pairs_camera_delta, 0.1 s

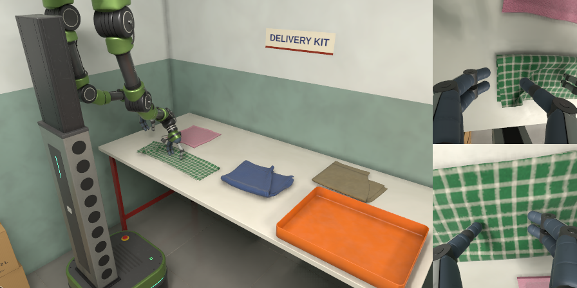R -235 63 1931, 2 90 43, -72 -28 64, 70, tips 0 -44 145, 12 42 146, -12 43 146. L -416 -98 2077, 22 90 37, 75 8 -66, 45, tips 0 31 145, 12 -30 146, -12 -30 146. Base. Camera 1704, -2 -90 -43

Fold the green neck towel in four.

R: position x=+0 y=+1 z=+0 grip=+1 thumb thumb_x=+0 thumb_y=+0 thumb_z=+0 index index_x=+0 index_y=-1 index_z=+0 middle middle_x=+0 middle_y=+0 middle_z=+0 | L: position x=+0 y=+0 z=+0 grip=-1 thumb thumb_x=+0 thumb_y=+1 thumb_z=+0 index index_x=+0 index_y=+0 index_z=+0 middle middle_x=+0 middle_y=+0 middle_z=+0 | base forward=+0 left=+0 turn_left=+0.0
